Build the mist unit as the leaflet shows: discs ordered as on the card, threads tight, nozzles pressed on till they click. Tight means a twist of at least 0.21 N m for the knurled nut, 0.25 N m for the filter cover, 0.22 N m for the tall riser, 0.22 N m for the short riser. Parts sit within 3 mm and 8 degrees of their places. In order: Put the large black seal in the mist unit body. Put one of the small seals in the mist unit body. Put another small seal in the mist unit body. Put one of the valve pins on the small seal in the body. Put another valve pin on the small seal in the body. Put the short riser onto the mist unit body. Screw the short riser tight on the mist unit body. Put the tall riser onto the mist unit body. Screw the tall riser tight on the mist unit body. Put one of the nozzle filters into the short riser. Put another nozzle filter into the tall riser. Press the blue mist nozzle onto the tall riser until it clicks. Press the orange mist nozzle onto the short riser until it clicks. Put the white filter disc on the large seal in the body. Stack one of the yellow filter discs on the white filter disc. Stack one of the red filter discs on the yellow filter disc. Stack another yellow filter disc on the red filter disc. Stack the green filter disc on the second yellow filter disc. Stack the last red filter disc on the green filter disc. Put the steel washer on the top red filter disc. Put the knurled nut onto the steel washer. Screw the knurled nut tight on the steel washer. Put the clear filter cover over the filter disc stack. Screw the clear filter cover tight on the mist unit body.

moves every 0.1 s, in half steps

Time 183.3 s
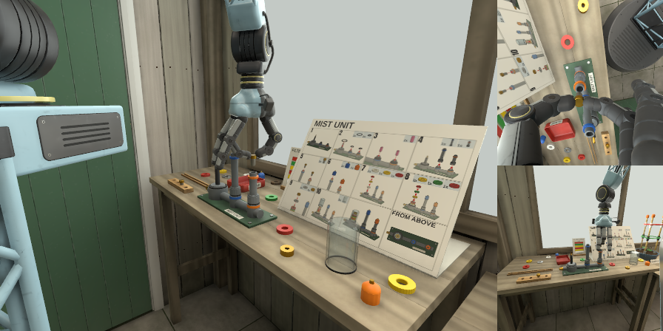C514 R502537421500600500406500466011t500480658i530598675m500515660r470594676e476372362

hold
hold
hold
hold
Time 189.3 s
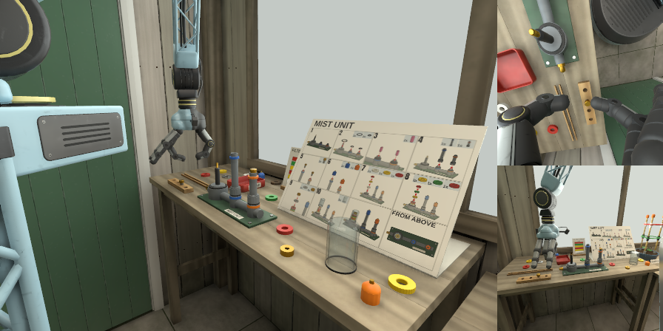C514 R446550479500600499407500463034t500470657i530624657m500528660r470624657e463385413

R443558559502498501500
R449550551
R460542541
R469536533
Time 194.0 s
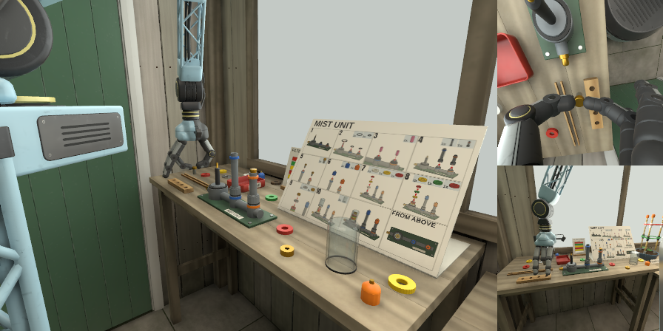C514 R452557482500600501408500461012t500480658i530602673m500515660r470596676e465393422

R603440448i500497501r500498501
R599440447500502500500i500496502
R598440443i500496502
R595440438500502500500i500496502
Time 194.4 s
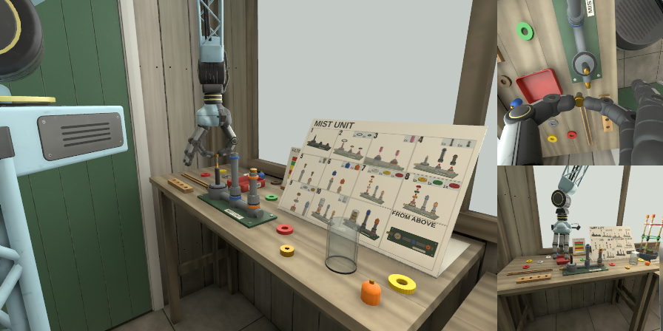C514 R473543470500600501407501462012t500480658i530598675m500515660r470594677e474384402

R588440432
R572442422498502501500
R554446413498502501500
R531454415500502500500
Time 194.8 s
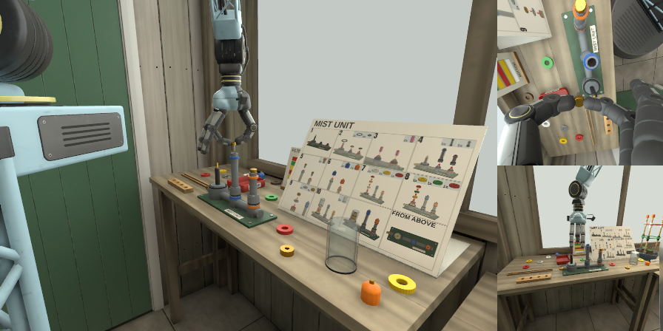C514 R488531453500600501407500464012t500480658i530596676m500515660r470594677e475375381

R512464423
R505474435
R503482449
R502496469
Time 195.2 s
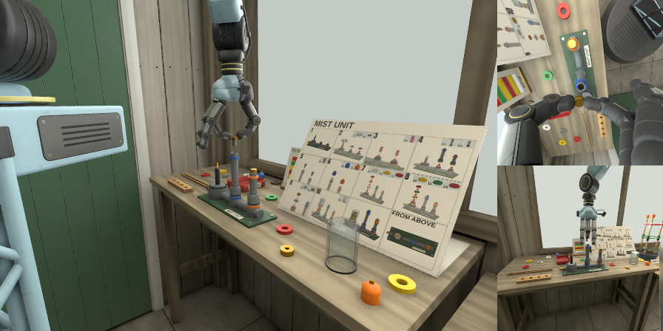C514 R489526439500600501407501464012t500480658i530596676m500515660r470594677e469368369

R499508487
hold
hold
R501500498
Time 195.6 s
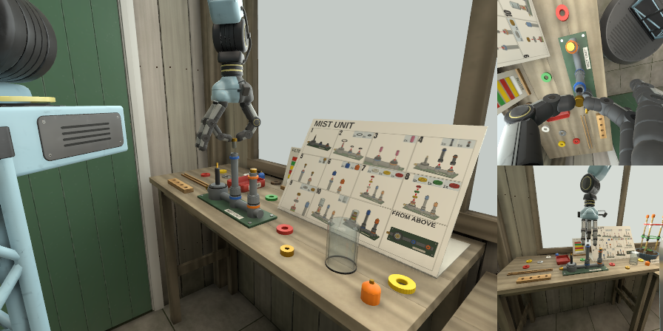C514 R488527439500600500407500464012t500480658i530596676m500515660r470594677e469368369

hold
hold
hold
hold
R500504500
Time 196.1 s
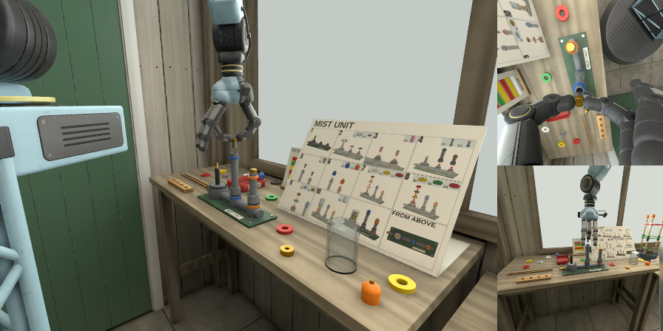C514 R489528439500600500407500464012t500480658i530596676m500515660r470594677e469369369

R500508500500502500500
R500510500
R501510498
R501510498
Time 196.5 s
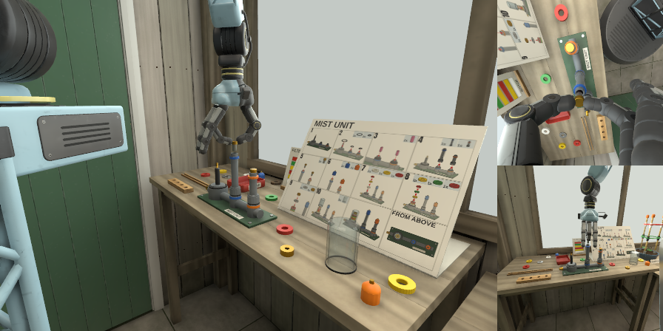C514 R489530438500600500406500465012t500480658i530596676m500515660r470594677e470369370

R500510500
R499510502
R500510500
R500510500
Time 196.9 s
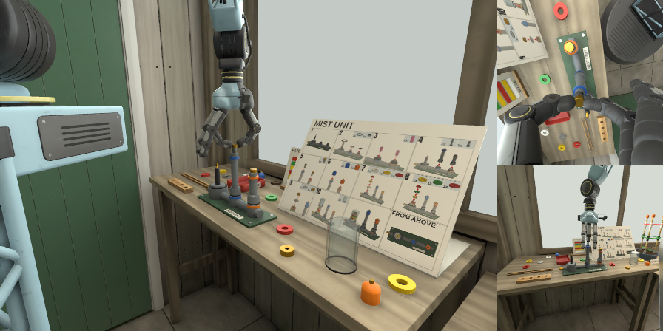C514 R489532438500600500406500465012t500480658i530596676m500515660r470594677e472371371

R500500500
Ri500498500m500492496
hold
hold
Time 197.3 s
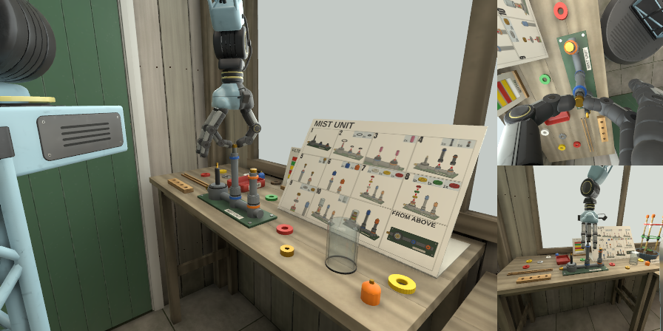C514 R489532439500600500406500465011t500480658i530594676m500515659r470594677e471371371

hold
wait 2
R501502498
R499506498498500499500
R498510499
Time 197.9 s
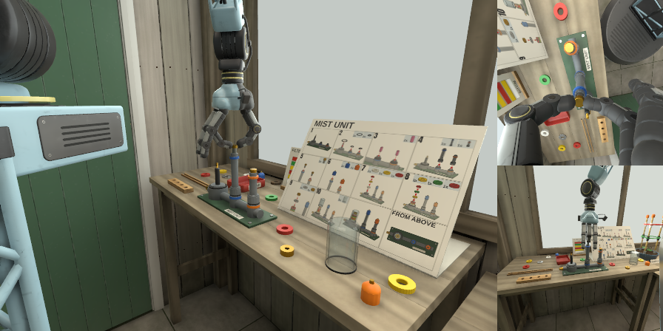C514 R489532438500600500406500465011t500480658i530594676m500515659r470594677e472371372

R500512500
R500510500
R500510500
R500510500
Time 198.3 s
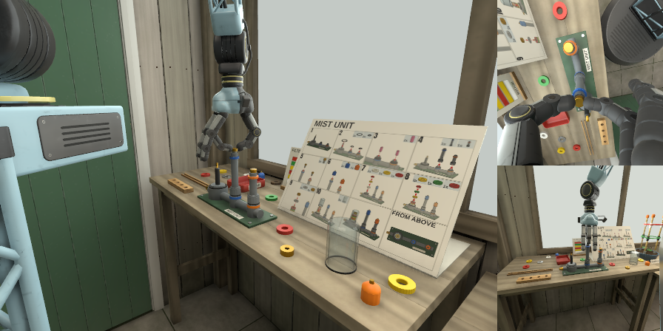C514 R489535438500600499406500465011t500480658i530594676m500515659r470594677e473372373

R500510500
R500508500
hold
R500500500
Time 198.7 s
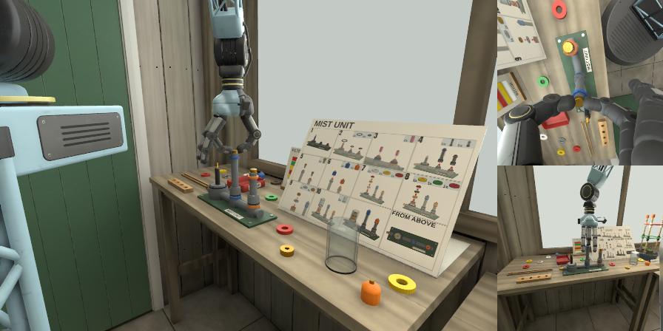C514 R489536438500600500406500465011t500480657i530594676m500515659r470594677e474373374

hold
hold
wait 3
Rt500503499m500495497
R500500500502498501500t500501500m500499500
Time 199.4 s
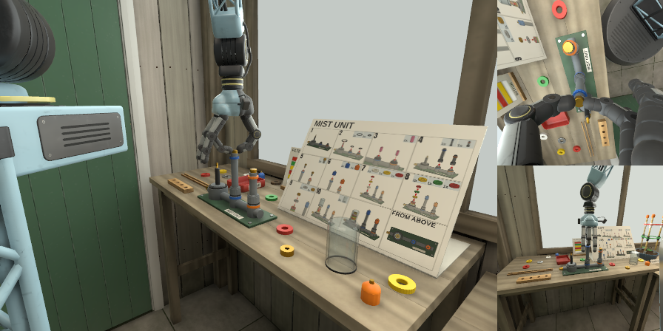C514 R489536438500600500406500465012t500480657i530594676m500515659r470594677e474373374

Rt500499500m500501500
hold
Rt500499500
Rt500498500m500501500
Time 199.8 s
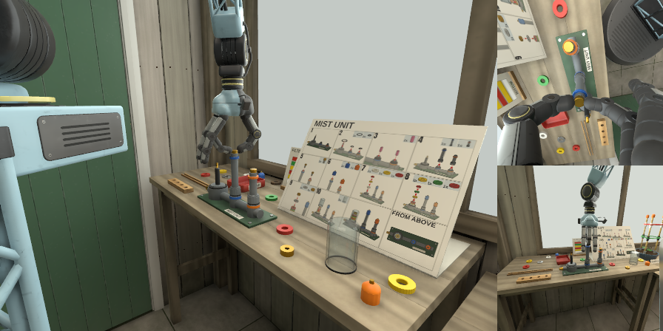C514 R489536438500600500407500464014t500479658i530594676m500516659r470594677e474372374

Rt500495500i500502499m500504500r500502499
R500498500t500491501i500513493m500510500r500514493
R500492500t500489501i500517491m500514500r500519489
R500484500i500521488r500519489
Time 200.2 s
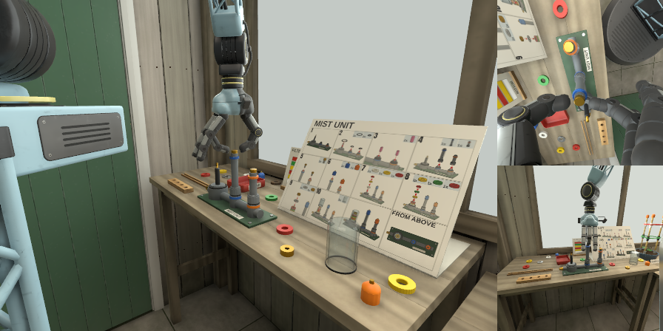C514 R489535438500600500407500464033t500470658i530607669m500527659r470609669e473372373

R500476500t500495500i500514491r500515489
R501472504499502502500t500498500i500512491m500502501r500512491
R508478531499508502500i500508493r500505496
R517494560499516502500i500506495r500507494
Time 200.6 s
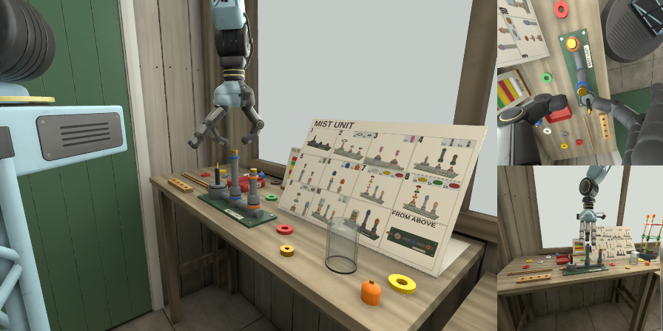C514 R490530443499600500405500468041t500467658i530622659m500531660r470621661e472371371

R524522589498524501500
R530542605498532501500i500502499
R532550614499536502500
R532552614502538501500r500501499
